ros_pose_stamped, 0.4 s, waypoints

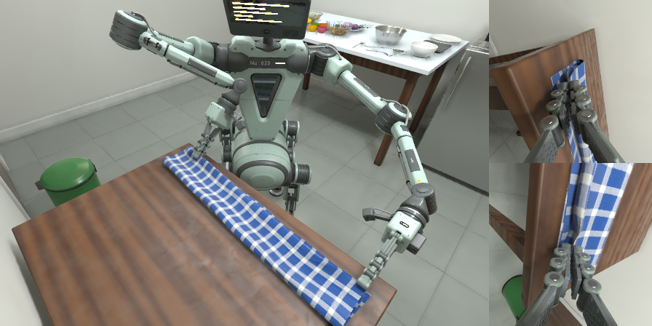R 446 -227 789, 48 -50 -72, 50 -51 70, 2. L 864 173 785, 66 -69 -31, 22 -22 95, 2. Camera 1164 -86 1339, -77 1 -63, -1 100 2
right_pose: {position: {x: 0.4459, y: -0.2268, z: 0.7885}, orientation: {x: 0.859, y: 0.349, z: 0.141, w: 0.348}}
right_gripper: {position: 0.0017}
left_pose: {position: {x: 0.8639, y: 0.1730, z: 0.7851}, orientation: {x: 0.751, y: 0.303, z: 0.218, w: 0.545}}
left_gripper: {position: 0.0016}

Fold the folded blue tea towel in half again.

right_pose: {position: {x: 0.4473, y: -0.2285, z: 0.7925}, orientation: {x: 0.859, y: 0.349, z: 0.140, w: 0.347}}
right_gripper: {position: 0.0159}
left_pose: {position: {x: 0.8639, y: 0.1730, z: 0.7854}, orientation: {x: 0.751, y: 0.303, z: 0.218, w: 0.544}}
left_gripper: {position: 0.0001}
